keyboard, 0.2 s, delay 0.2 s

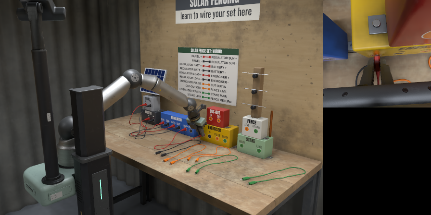R 226 579 1681, 34 88 33, 69 1 -73, 12. Base. Camera 630, 0 24 97, 100 1 0

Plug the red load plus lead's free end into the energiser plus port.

> a1 s1 x12
